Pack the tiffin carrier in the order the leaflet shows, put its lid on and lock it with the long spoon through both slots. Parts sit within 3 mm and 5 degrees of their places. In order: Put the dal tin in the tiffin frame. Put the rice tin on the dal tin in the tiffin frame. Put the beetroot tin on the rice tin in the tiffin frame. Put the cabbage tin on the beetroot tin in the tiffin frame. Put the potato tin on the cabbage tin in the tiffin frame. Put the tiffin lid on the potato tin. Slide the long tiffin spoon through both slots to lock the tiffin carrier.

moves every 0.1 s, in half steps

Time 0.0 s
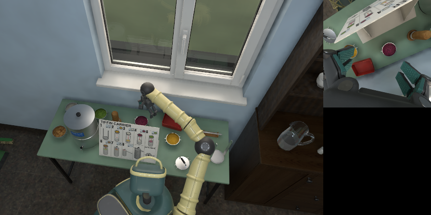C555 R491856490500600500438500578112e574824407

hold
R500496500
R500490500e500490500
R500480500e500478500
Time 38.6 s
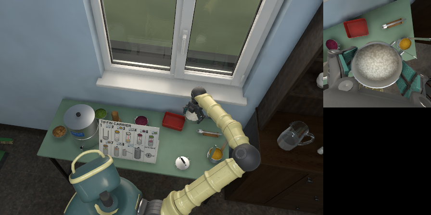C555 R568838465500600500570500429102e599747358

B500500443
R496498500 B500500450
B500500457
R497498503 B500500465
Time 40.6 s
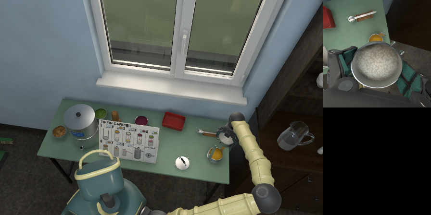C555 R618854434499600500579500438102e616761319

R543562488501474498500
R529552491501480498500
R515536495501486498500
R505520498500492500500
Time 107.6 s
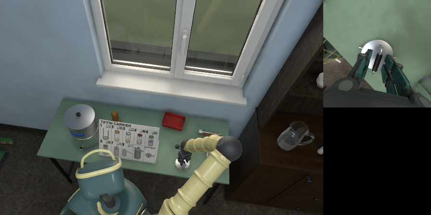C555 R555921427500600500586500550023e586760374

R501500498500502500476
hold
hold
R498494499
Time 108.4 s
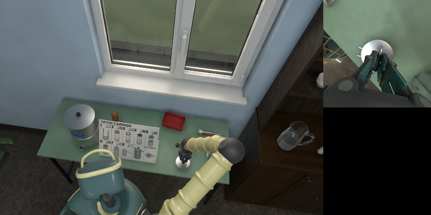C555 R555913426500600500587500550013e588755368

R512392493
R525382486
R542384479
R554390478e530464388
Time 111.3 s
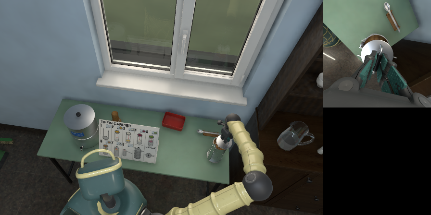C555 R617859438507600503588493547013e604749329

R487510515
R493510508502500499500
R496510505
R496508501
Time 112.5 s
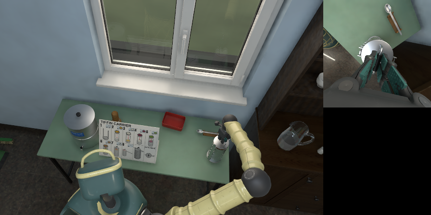C555 R615865441506600503588494548013e605752333

R505514504495500511500
R503512503496500507500
R502510501
R498508499
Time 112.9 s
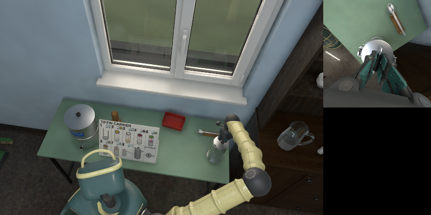C555 R616868442500600500588500548013e608756335

R498508499
R500506500
hold
hold
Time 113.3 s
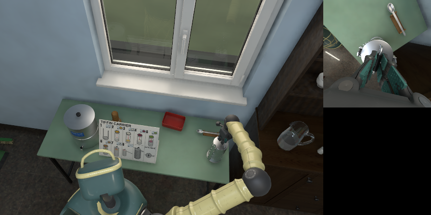C555 R616869442500600500588500548013e608757335

R498504499500500500540
R500504500500500500540
R500502500500500500540
R498498501500500500529
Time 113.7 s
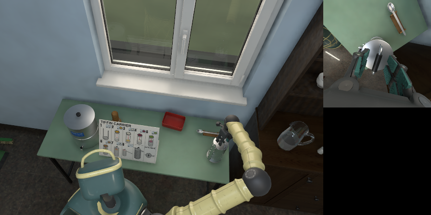C555 R616870442500600500588500548055e608757335

hold
R498500499
R500498500
R500488500e494490500
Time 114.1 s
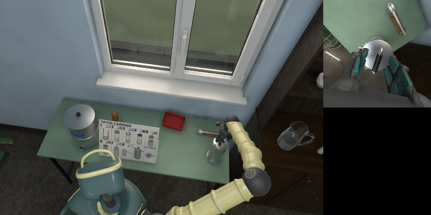C555 R616869442500600500588500548056e608757335

R500472500
R498450501
R494440507
R488448528500498500500
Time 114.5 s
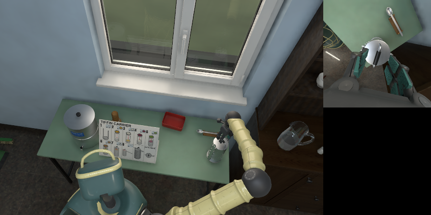C555 R615859443500600500588500548056e606753333

R479468552500494500500
R467502578501488502500
R459530592503482503500
R461554593505474504500e488544586
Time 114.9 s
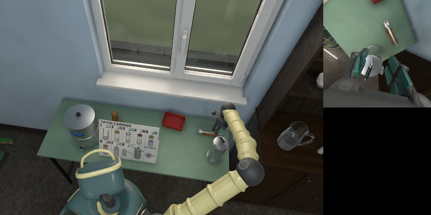C555 R609859457499600501584500555056e603756345

R462566587507468504500
R465576577507464504500
R469580570508462507500
R471586563508462507500
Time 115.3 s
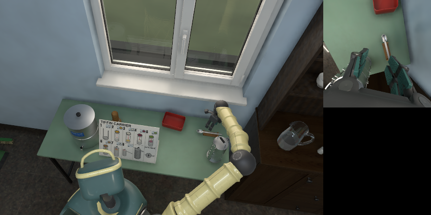C555 R602876476493600505564501577056e603770361

R475590557508460509500
R477592550508458509500e506584550
R479594544506460508500
R483592537506462508500
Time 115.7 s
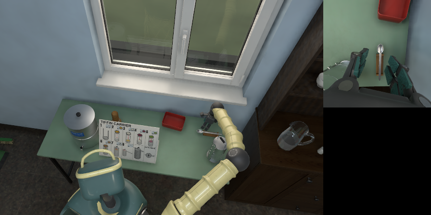C555 R597896486486599505539501592056e604788373

R488588528506466508500
R493576519505474506500
R495560511503480503500
R496540507501486502500
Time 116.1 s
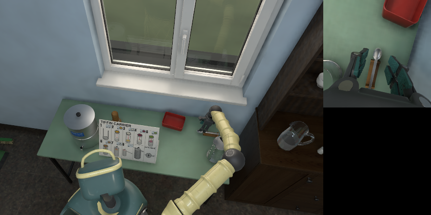C555 R596911490481598504521500598056e604803378

R497526503501492502500
R498512501
hold
R498498501
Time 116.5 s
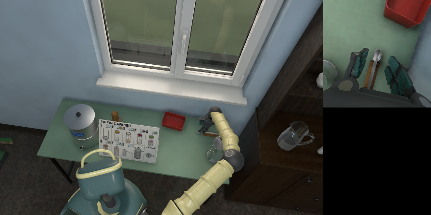C555 R595913490480598504519500598056e604806379

R500498500
R498500499500500500494
R494506500500498500500
R489514503500496500500
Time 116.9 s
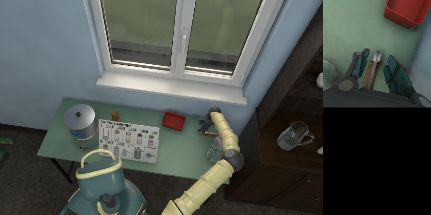C555 R595914491480598504518500598050e604807380

R488528505e490510514
R489542503500498500500
R491546502
R498544499
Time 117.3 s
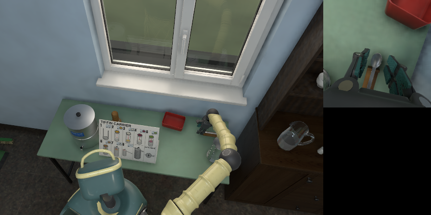C555 R593923491479598503517500599050e602811382

R500532500
R500518500
R498508499
R498502501501498498500
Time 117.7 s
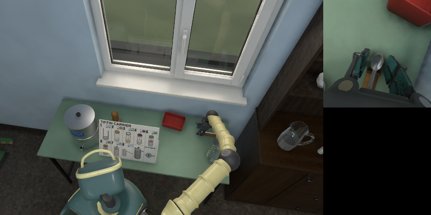C555 R593927491480598503516500599050e602814383

hold
R498498501500500500500
R501498498500500500460
R501500498500500500460
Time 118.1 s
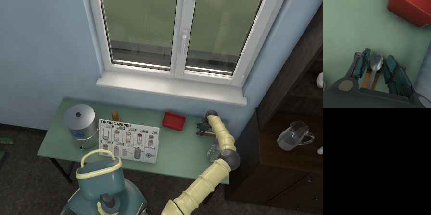C555 R593927491480598503516500599038e602814383

R500500500500500500460
R500500500500500500470
R500498500
R500486500
R500468500
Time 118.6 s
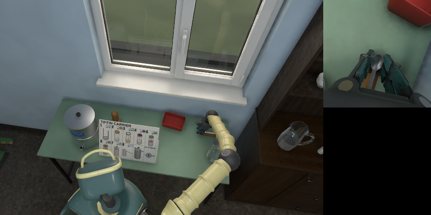C555 R593926491480598503516500599029e602813383

R500438500499502502500
R503412497
R519390493498510499500e508432473
R537384488498520499500e510426465
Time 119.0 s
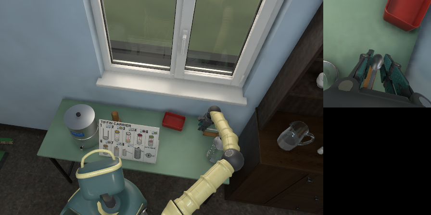C555 R595909490480598504519500598029e604803379

R552390486500528500500e514432458
R562404480500534500500
R569418478498542499500
R573428478498546499500
